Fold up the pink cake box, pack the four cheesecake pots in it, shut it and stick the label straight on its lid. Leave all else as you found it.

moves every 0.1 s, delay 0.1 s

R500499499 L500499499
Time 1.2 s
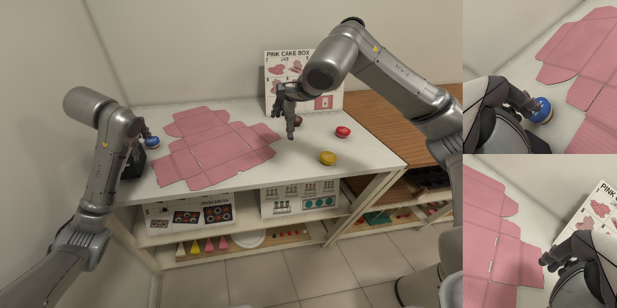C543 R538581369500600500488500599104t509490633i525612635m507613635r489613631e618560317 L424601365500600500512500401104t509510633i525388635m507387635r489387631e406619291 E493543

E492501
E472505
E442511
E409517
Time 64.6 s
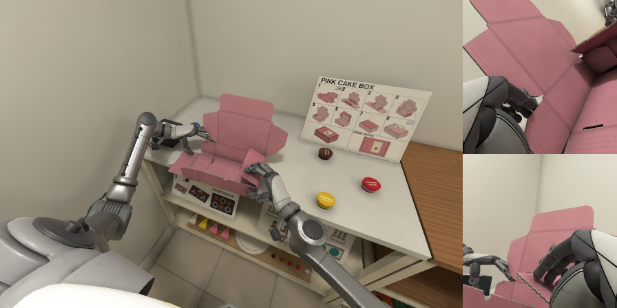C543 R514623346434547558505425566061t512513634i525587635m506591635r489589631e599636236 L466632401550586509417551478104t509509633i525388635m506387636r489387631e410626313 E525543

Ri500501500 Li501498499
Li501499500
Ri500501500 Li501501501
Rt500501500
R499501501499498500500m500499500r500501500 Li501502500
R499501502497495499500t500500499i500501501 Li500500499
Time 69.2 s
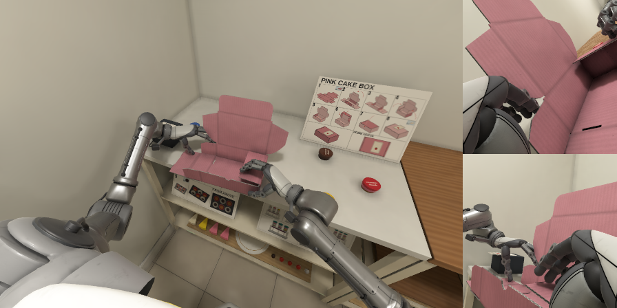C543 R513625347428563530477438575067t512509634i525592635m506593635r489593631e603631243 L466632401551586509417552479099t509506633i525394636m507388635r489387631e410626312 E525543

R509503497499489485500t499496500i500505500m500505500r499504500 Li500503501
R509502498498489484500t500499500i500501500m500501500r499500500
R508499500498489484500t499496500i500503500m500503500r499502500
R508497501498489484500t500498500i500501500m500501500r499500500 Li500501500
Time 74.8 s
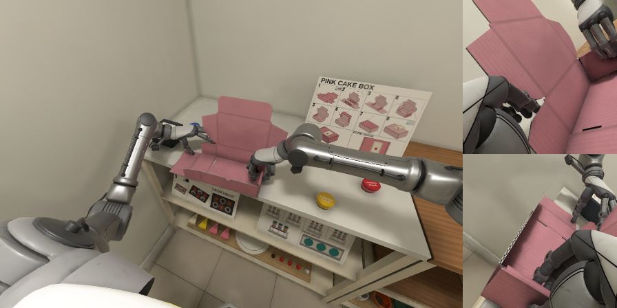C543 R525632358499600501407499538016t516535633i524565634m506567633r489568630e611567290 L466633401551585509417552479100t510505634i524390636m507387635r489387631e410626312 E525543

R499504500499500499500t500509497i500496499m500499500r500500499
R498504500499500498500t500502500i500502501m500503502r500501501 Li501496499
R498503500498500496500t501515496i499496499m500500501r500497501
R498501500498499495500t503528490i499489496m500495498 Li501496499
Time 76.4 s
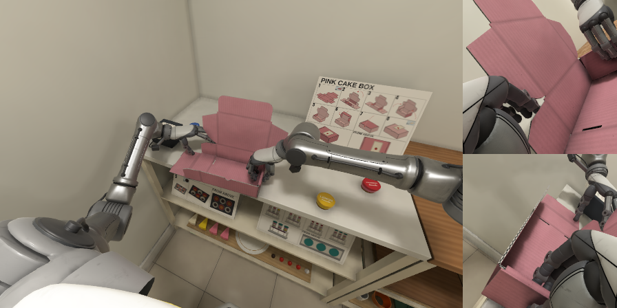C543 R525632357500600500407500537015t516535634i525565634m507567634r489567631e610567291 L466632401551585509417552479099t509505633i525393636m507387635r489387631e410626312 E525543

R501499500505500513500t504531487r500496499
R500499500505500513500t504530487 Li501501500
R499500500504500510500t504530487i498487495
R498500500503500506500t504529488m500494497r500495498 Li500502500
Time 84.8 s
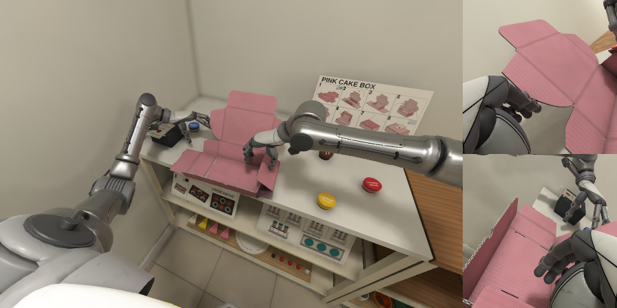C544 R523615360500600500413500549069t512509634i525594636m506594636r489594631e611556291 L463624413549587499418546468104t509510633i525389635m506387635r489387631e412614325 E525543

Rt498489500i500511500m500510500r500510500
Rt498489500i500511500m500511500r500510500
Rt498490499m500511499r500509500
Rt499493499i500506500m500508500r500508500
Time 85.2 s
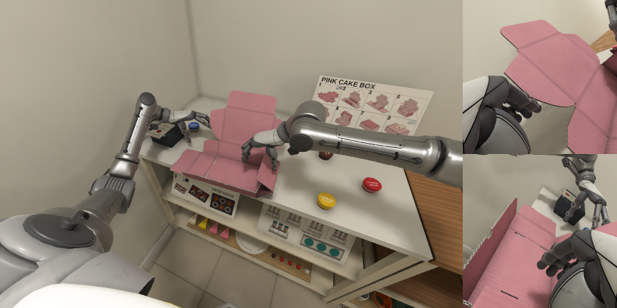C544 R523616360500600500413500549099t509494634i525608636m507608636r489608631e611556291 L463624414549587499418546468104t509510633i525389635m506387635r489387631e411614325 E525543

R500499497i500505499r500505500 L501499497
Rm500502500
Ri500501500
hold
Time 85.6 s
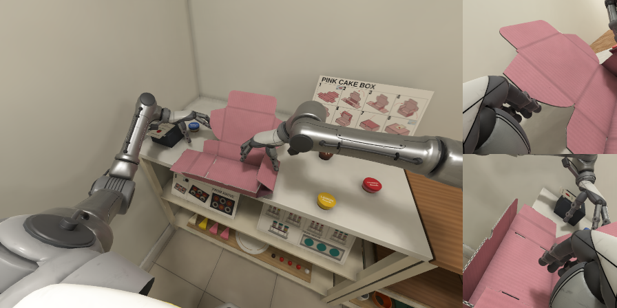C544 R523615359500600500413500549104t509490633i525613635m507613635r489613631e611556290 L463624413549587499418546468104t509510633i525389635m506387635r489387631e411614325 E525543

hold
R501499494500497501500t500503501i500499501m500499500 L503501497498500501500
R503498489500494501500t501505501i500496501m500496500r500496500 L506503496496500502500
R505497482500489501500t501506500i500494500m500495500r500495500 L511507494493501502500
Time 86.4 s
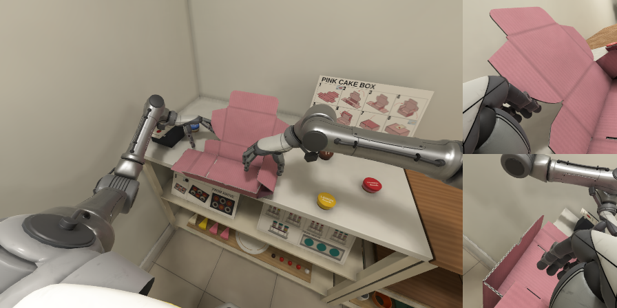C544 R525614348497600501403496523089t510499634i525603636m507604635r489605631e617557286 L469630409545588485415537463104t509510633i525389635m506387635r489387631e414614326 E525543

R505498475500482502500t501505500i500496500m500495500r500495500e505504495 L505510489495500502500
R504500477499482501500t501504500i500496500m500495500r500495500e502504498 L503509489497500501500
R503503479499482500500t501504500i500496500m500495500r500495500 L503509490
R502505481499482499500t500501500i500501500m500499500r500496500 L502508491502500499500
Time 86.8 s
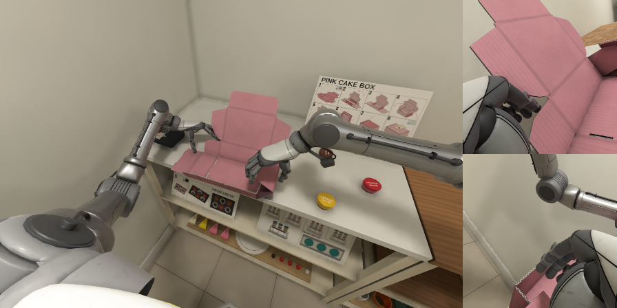C543 R527614338495600501400495497077t511505634i525597635m507598635r489598631e619558284 L470634405543588481414533461104t509510633i525389635m506387635r489387631e414617324 E525543

R502505481499482499500t500507500i500497500m500498500r500496500 L501507491504500498500
R501506482499483499500t500502500i500498500r500499500 L501507491507500496500
R501508484500484499500t500502500i500499500m500499500r500499500 L501506492510500494500t500501500
R501513489500489499500t500509500i500495500m500496500 L501506492512500493500
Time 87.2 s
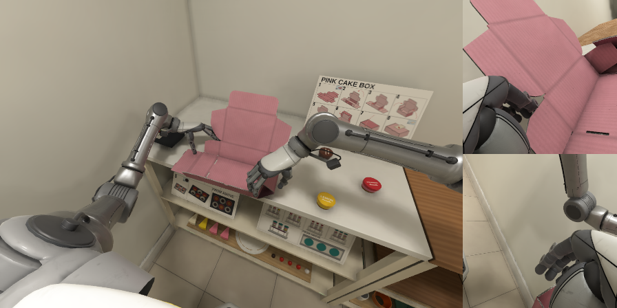C543 R527617332496600500403496475071t512509634i525595635m507596635r489595631e618560285 L470633404543589488414537464104t509509633i525389635m506387635r489387631e413619322 E525543

R501518493499494499500t500499500i500498500m500497500r500499500 L500506493513500492500m501500500
R501522497499497499500 L500506494512500492500t500502499
R500522499500499499500t499495500e496510501 L500506495512500492500
R500518500e497506501 L501507496510500493500t500502499
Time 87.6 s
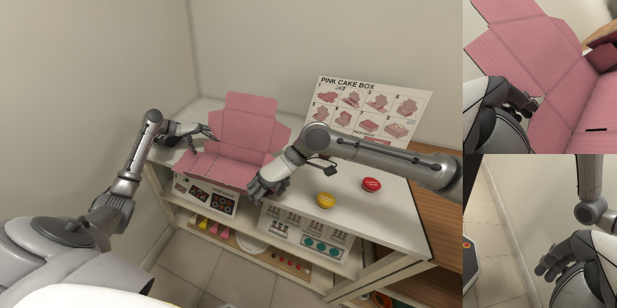C543 R528626330497600499406497466069t512508634i525593636m507594635r489594631e616566286 L470632403549587505417548473104t509510633i525389635m507387635r489387631e411625314 E525543

R500512501501500499500 L501508497507500493500
R500506500
hold
R500500500
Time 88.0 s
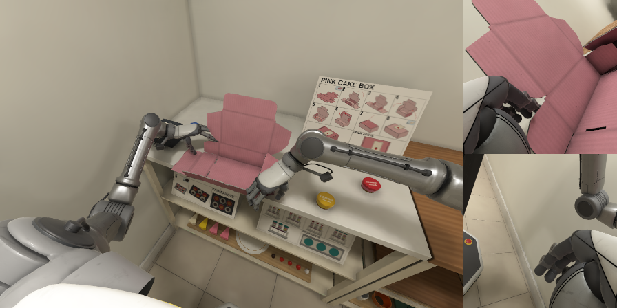C543 R528629330498600500406498466070t512508634i525593636m507594635r489594631e616567287 L469632402550586510418551475104t509510633i525389635m507387635r489387631e411626312 E525543

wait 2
Lt500501499
R500500501 Lt500500499m499500499
R500500502 Lt500498500m499500500
Lt501495502
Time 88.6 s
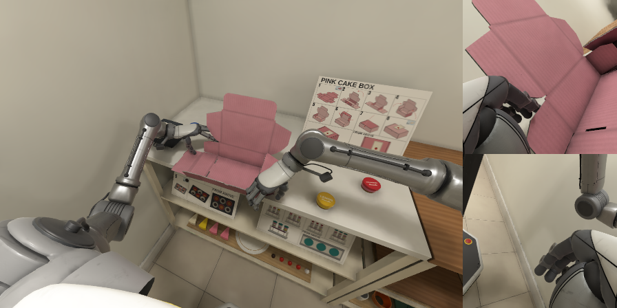C543 R528630331498600500406498466070t512508634i525593636m507594635r489594631e616567287 L469632402550586510418551475104t509510632i525389635m506388635r489387631e411626312 E525543

hold
Lt501495502
Lm501500500
R501500501 L503509500502501495500t500497501
R502500503
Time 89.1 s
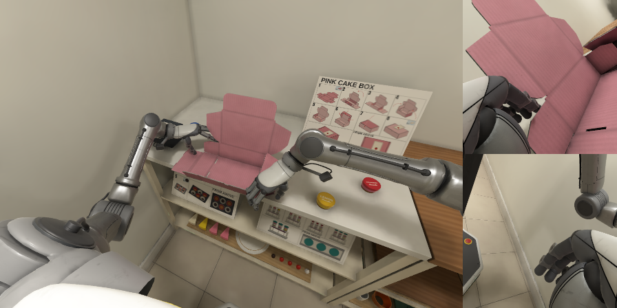C543 R528630331498600500406498466070t512508634i525593636m507594635r489594631e616567287 L469632402550586510418551475104t509509633i525389635m506387635r489387631e411626312 E525543

R502499506 L503509499503501495500t500497500
R503499510 L503509499504501495500
R504500512 L503509499504501494500
R504500512 L504508499504501494500
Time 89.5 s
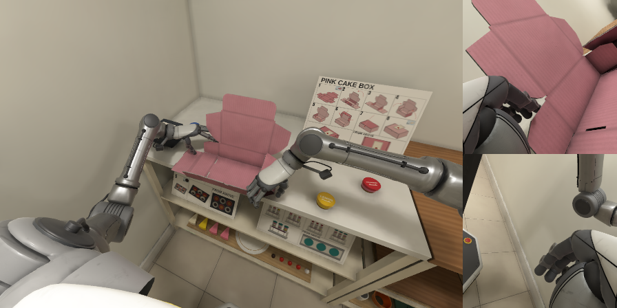C543 R529629334498600499406498466070t512508634i525593636m507594635r489594631e615567288 L469632402551585512418552476103t509508633i525389635m506388635r489387631e411627311 E525543

R502500512 L504508499504501494500
R500500511
R496499509 L503508499503501495500m501499499
R491498507
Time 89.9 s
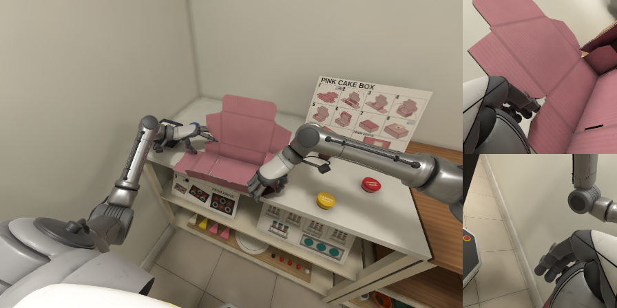C543 R529629338498600499406498466070t512508634i525593636m507594635r489594631e612568290 L469632402552584515419554478102t509506633i525389635m506388635r489387631e411628310 E525543

R489498505t500501500
R488499505r499500500 Lm500499500
R488499505
R488499505
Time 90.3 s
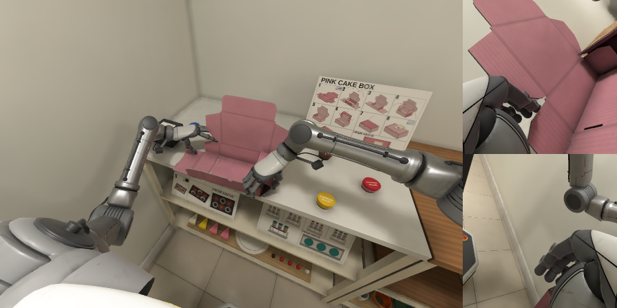C543 R524629341498600499406498466070t512508634i525593636m507594635r489594631e608568293 L469632402553583516419555479102t509506633i525389635m507387635r489387631e411628310 E525543

R488499505
R488499505
R490499504e490496507
R493499503e493496505
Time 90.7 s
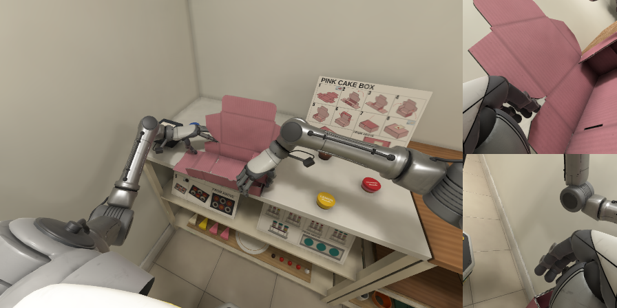C543 R519628343498600499406498466070t512507634i525593636m507594635r488594631e603567295 L469632402553583516419555479102t509506633i525389635m507387635r489387631e411628309 E525543

R496499502t500502500 Lm500500501
Rt501504500
Rt500504500r500498500
Rt501508501i500497500m500498500r500495500
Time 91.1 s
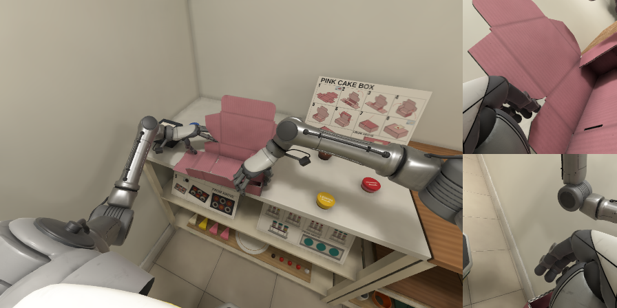C543 R518628343499600499406498467073t511504634i525593636m507594635r488594631e603567296 L469632402553583516419555479101t509506633i525389635m506387636r489387631e411628310 E525543

Rt501511501i500496500r500499500
Rt501511501m500498500r500499500
Rt501509500 Lm501500499
Rt500508500r500499500
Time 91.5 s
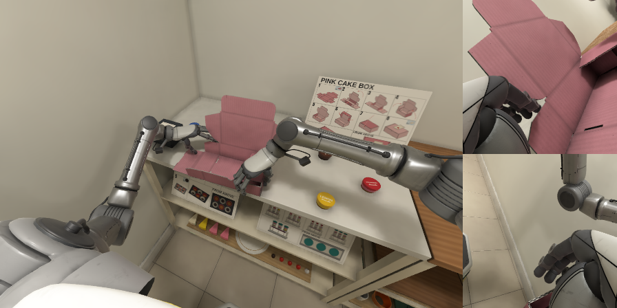C543 R518628343499600500406499467069t511506634i525589636m506591635r488594631e603567296 L469632402553583516419555479101t509506633i525389635m506387636r489387631e411628310 E525543

Rt500507500i500501500 L504508499
Rt500505500m500501500
Rt500505500i500502500 Lm500498499
Rt500504500
R499499501500499501500t500503500i500502500m500501500
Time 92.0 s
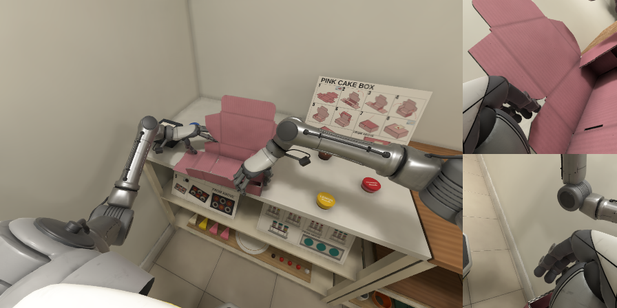C543 R518628343499600500406499467071t511504634i525591636m506592635r489593631e603567296 L469632402553583516419555479101t509506633i525389635m506388635r489387631e411628310 E525543

R500498501499498503500
R502496502498498507500t500505500 Lm501499500
R504494502496498510500t501507501i500499500
R505493503495498512500t501508501i500498500m500499500
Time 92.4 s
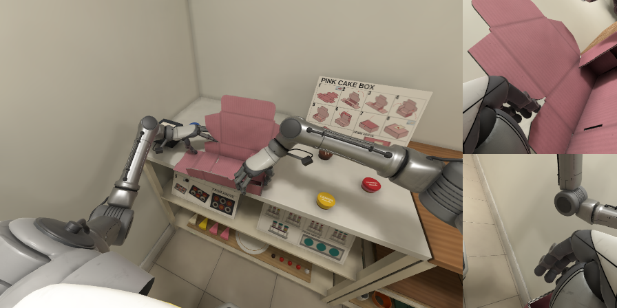C543 R518627344490599496406490466072t511505634i525592636m506593635r489593631e604570294 L469632402553583516419555479101t510505633i525389635m506387635r489387631e411628310 E525543

R506492504495498513500t500507500
R506492504496499513500t500509500i500497500m500498500
R505493504496501512500t500511500i500497500
R504495505497504510500t500511500i500497500m500498500r500498500 Lt500500501m501500501
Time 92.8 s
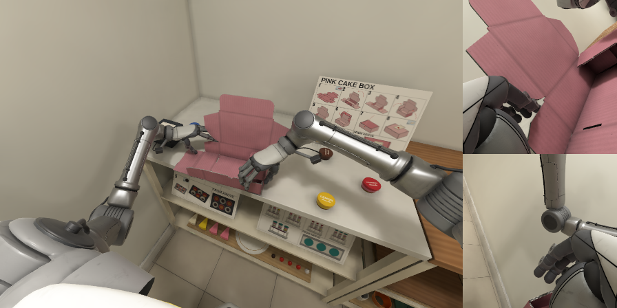C543 R520624345475596491409473467066t512509634i525589636m506591635r489593631e605574292 L469632402553583516420556479101t510505633i524389635m506387635r489387631e411628309 E525543

R503497507498509506500t500501500i500503500m500501500r500499500
R503499509499513503500t500501500i500502500m500499500r500498500 Lt500501500i501498499
R502500510500515501500e512500491 Li501497499
R503501509501516500500i500499500m500499500r500497500e514497491
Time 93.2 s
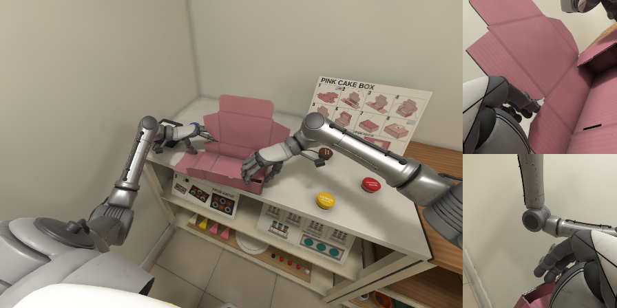C543 R521623348467594494407466484064t512510634i525590636m506590635r489591631e610577288 L469632402553583516419555479101t509505634i525390635m507387636r489387631e411628309 E525543

R503500509501517500500t500507500i500496500m500499500r500494500e514497491 Li501496499
R503500509500517500500t501512499i500493499m500497499e513497491 Lm500500499
R503500510500516500500t501519498i499491499m500495499e510495494
R504501511501515499500t500511499i500497500m500498500
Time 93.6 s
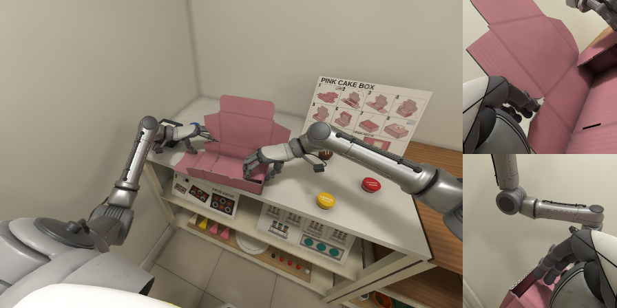C543 R522623353467594501406467508054t513515634i525583635m506587635r489585631e615575285 L469632402553583516419555479101t510505634i524388635m507387635r489387631e411628309 E525543

R503501512501514498500t500499500i500504501r500502500 Li501497499
R501501511500514498500t500499500i501504500m500500501r500501500
R501501511500514497500t500501500i500502500 Li502497499m499500500
R502502509500512495500t500502500i500499500r500498500
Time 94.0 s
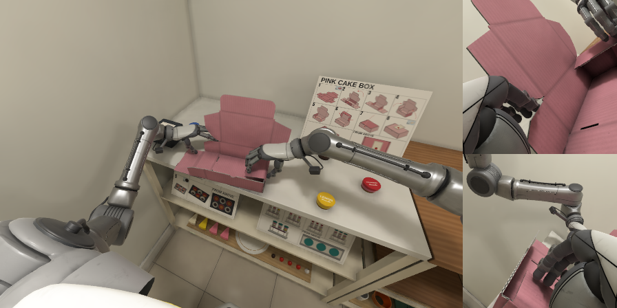C543 R524624358472596508409471528058t512512634i525585635m506586636r489586631e618569284 L469632402553583516419555479101t510505634i524387635m507387635r489387631e411628309 E525543

R501503507498508492500t501507500i500497500m500499500r500495500
R500505505496505489500t501514499i500493499m500497499r500495500e488479514 Li502499500
R499507504495502486500t502523497i499489499m500495499e482478518
R499511502495500485500t503533493i499486497m500492498e480481518
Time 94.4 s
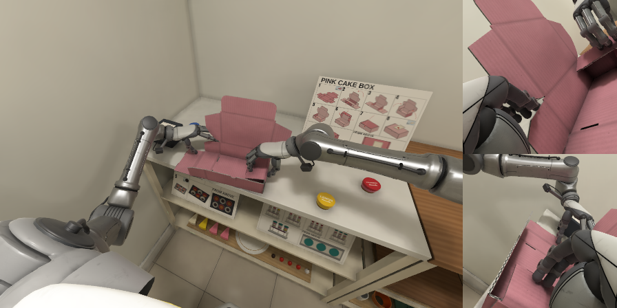C543 R525626360487599504408487537048t513517634i525578635m506583635r489581631e614561289 L469632402553583517419555480101t510505634i525387635m506387635r489387631e411628309 E525543

R500515502496499488500t502529494i499490498m500495499
R500517501498499492500t502524495i500493499m500494499r500498500 Li501498499m501500500
R499518500t501515498i500499501m500498501r500495500
R499516499t500509499i500503501m500501501 Li501497499
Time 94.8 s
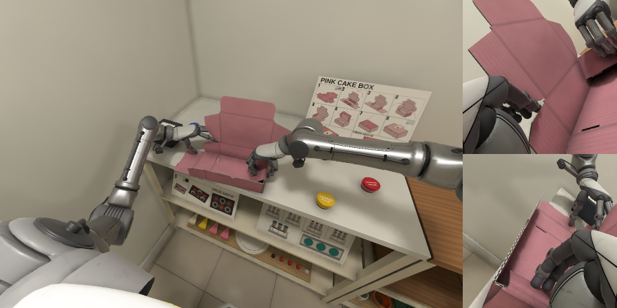C543 R526631361500600501407499537034t514523633i524571634m506576634r489579631e609558293 L469632402553583517419555480100t510505634i525390636m506388635r489387631e411628310 E525543

Rt500505500i500504501m500503501
Rt500503500i500503501m500503500 Li501495498
Rt500502500i500503501
Rt500502500
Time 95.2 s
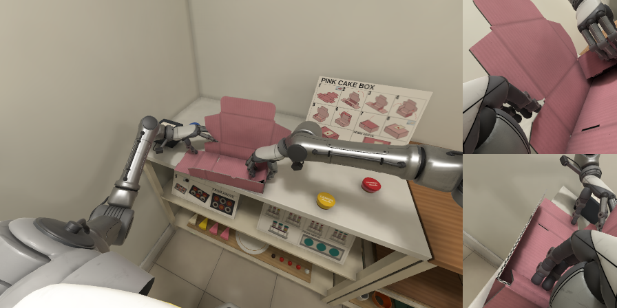C543 R526632361500600501407499537042t514520634i524577635m506580635r489577631e609559293 L469632402553583516419555480100t510504634i525389635m507387635r489387631e411628310 E525543

Rt500501500i500502500m500501501r500501500 Li500495498
hold
Lm501500501
Rt501501500r500501500 Li500494498
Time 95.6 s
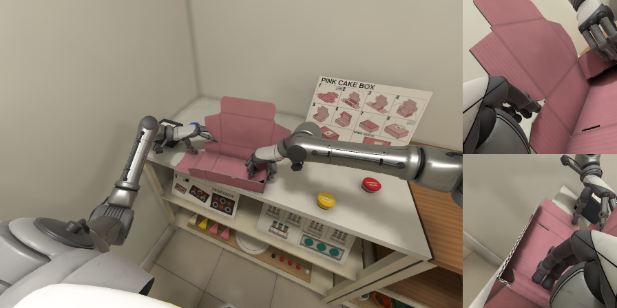C543 R526633360500600501407499537045t513519634i524579635m507581635r489578631e609560293 L469632402553583516419555480100t510504634i525389635m507387635r489387631e411628309 E525543

Rt501501500i500501501
hold
Rt501501500m500501500 Li501497499m499500500
R501503499499500499500t501506500i500495499m500499500 Lm499500499
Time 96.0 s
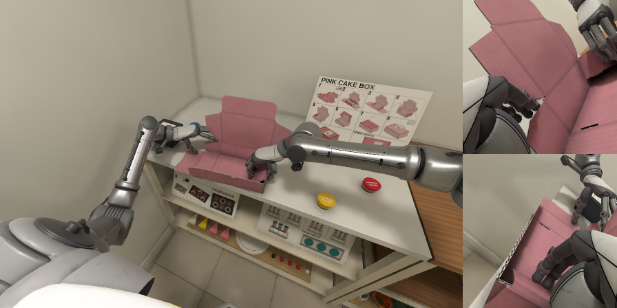C543 R526633360500600501407499537047t513518634i524580636m507582635r489579631e610560293 L469632402553583516419555480101t510504634i524386634m507387636r489387631e411628309 E525543

R502502499t502507499i500494498m500498499 L504508499499501496500i501498499
R503501500499499499500t502508499i500493498m500496499 L504508499498501497500i501499499
R505500500499499499500t502509499r500499500 L505508499498500497500
R506499501499499498500t502509499m500496500 L505508499497500497500
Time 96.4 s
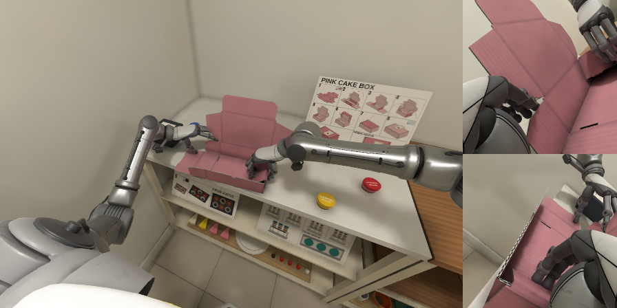C543 R527633360501600500407501536044t514520634i525578635m507581635r489579631e609559293 L469632402553584515419555479100t510503634i524386634m506387635r489387631e412628310 E525543

R507498502499498497500t502510499i499493500r500498500 L505508499497501498500i502499500
R506498501499498497500t502511498i499492499m500495499 L504508500497501498500
R505498500t502512498i499491499m500494499 Lt499504499i501501501
R505498500499499499500t503514498i499490498m500493499r500498499 L502507499499500497500i501502501
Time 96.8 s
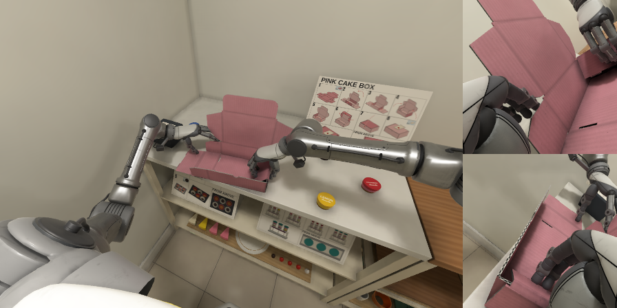C543 R529633361504600499406504534041t514523634i525577635m507580635r489578631e609558293 L470632402552585511418553477098t510501634i525386634m506387635r489387631e411627311 E525543

Ri499489498r500497499
R504499499500500500500t502514497i499488497m499493498 Lt499505499
Lt499504500i500502501
R503500499t502515497i499487497m499492498r500498500
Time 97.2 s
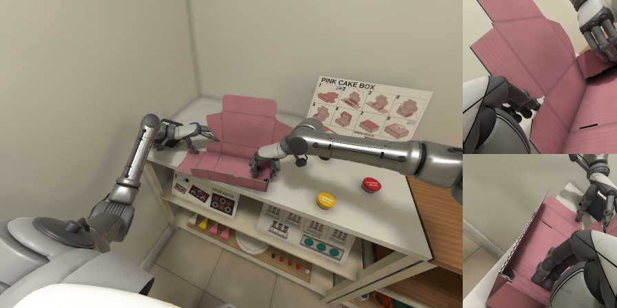C543 R530632361503600499406504533038t514525634i524576635m507580636r489577631e609558293 L470633402552585510419553476097t510499634i526386634m506387635r489387631e412627311 E525543

R502500499499500498500t502516496i499487497m500492498 Lt499505499
R502499499499500497500t503517496i499486497r500498500 Lt499507498
R501499499499500496500t503518495i499486496r500497500 Li500501500
R501499499499501496500t503519495i499485496m500491498 Lt499505499
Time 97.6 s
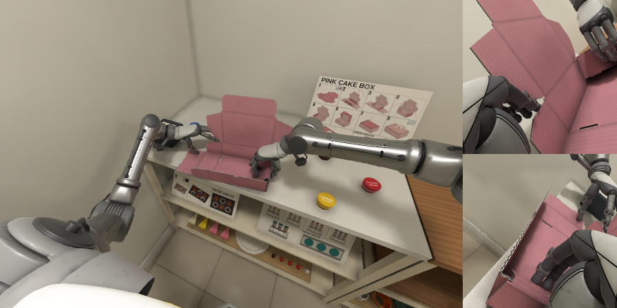C543 R530632361506600498406506533036t514526634i525576635m506579635r489576631e608557293 L470633402552585510419553476096t510499634i525388635m506387635r489387631e412627311 E525543

R501500499498501497500t503520495i499484496
R501501499499500498500t503521494m500491497r500496499 Lt499504500
Rt503522493i498484495
R502501499t503524493 Li501497499
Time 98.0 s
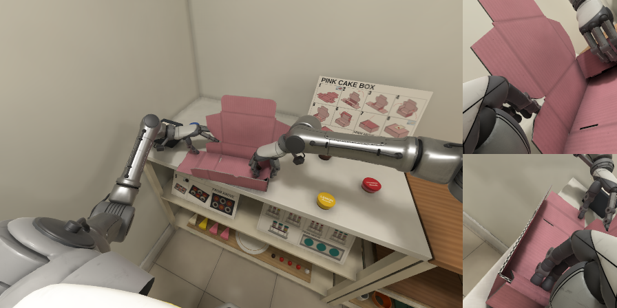C543 R530632361508600498406508533035t514525634i524574635m507578635r489575631e607556294 L470633402553584510419553476094t510499635i525391636m506387635r489387631e412627311 E525543

R503501499t503525493i498483495m499491498 Lt499506499
R503501498500500502500t503526492 Li501496499
R504501498501500505500t503527492i499482495
R504501498502501508500t504530491i499479494m500488497 Lt499507498i501497499
R504500498504501510500t504530490m500487496
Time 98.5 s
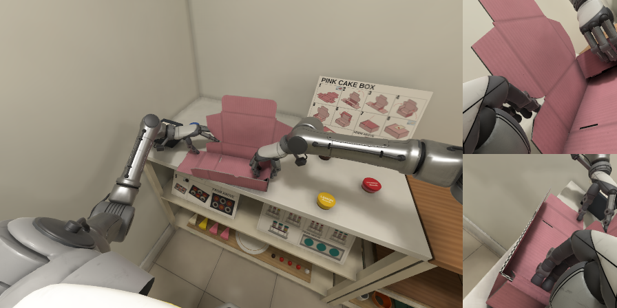C543 R530632361503600499406503533034t515526634i525574635m506578635r489575631e611560292 L470633402552585510419553476095t510499635i525387635m506387635r489387631e412627311 E525543

R504499498505500512500t504530490i498479493r500497500e515515487
R504499498505500513500t504530490r500497500
R503499499504500512500t504529490i497480493m500491497r500497500
R502500499502500509500t504529490r500496499
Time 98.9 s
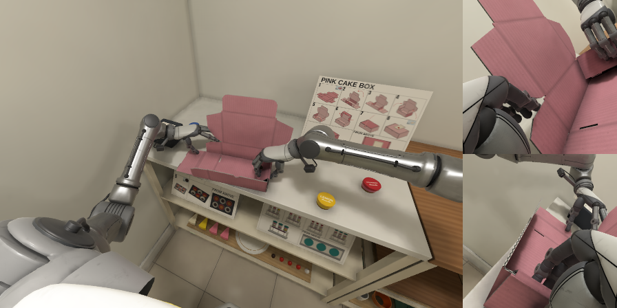C543 R531632361485599506407484533029t515528633i526571635m507574634r489573631e617567286 L470633402552585510419553476096t510499634i525387635m506387635r489387631e411627311 E525543

R501500499501500504500t504529490m500494498r500496499
R500501500499500498500t503529490
R498501500497500492500t503528490
R497502500496500488500t503529490
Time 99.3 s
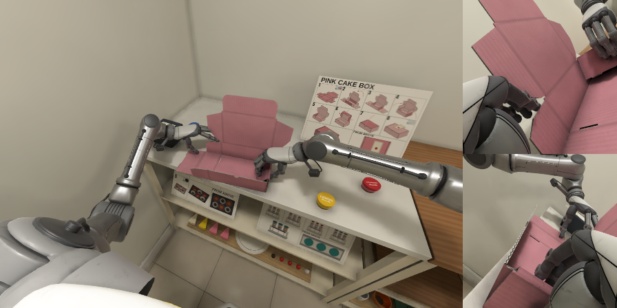C543 R531632361483598506407482533027t515528633i525571634m507573634r489572631e616566286 L470633402552585510419553476097t510500634i525387635m506387635r489387631e411627311 E525543

R498502500496500487500t503529490r500497500 Li499500500
R499502500496500489500t503530489i498483494m499495499r500498500
R500502500497501493500t503530489 Li500501500
R502503499498501496500t503531489m500496500
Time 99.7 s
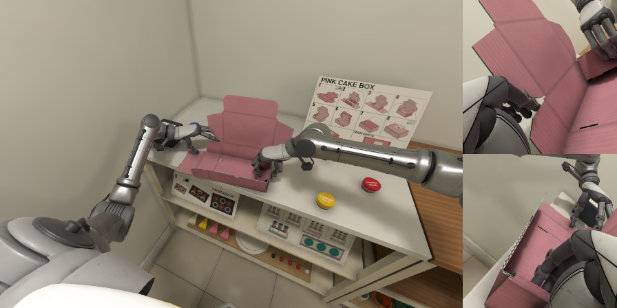C543 R531632361497600501406497533027t515527634i524569634m507572633r489570631e612561291 L470633402553584510419553476096t510499634i524386634m506387635r489387631e412627311 E525543

R502503499t503531489m500496500
Rt503531489 Lt499506500i501501501
Rt503531489
Rt503531489 Lt499507499
Rt503531489
